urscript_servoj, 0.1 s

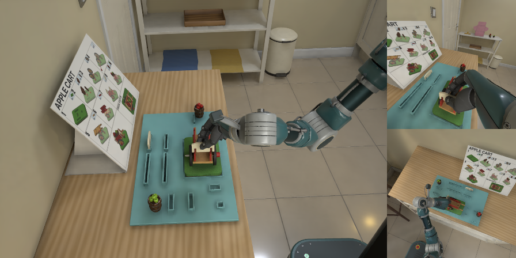R joints 30 -1 -33 100 -41 -113 105, 584 -83 128, 54 -4 -84, 7 -99 9, 1, tips 15 36 124, 24 53 125, 7 51 125, -10 43 56, -22 42 51. Torso joints 749. Base. Camera 599 548 750, 1 -74 -67, -100 0 -2
servoj([0.5285, -0.0243, -0.5797, 1.7489, -0.7125, -1.9788, 1.8386])
rq_move(252)
set_thumb([0.015, 0.036, 0.124])
set_index([0.024, 0.053, 0.125])
set_middle([0.007, 0.051, 0.125])
set_ring([-0.010, 0.043, 0.056])
set_little([-0.022, 0.042, 0.051])
set_torso([0.749])
set_base([0.000, 0.000, 0.0000])

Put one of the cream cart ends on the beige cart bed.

servoj([0.5215, -0.0246, -0.5799, 1.7413, -0.7132, -1.9682, 1.8480])
rq_move(254)
set_thumb([0.015, 0.043, 0.122])
set_index([0.023, 0.051, 0.125])
set_middle([0.006, 0.047, 0.123])
set_ring([-0.010, 0.042, 0.056])
set_little([-0.021, 0.041, 0.051])
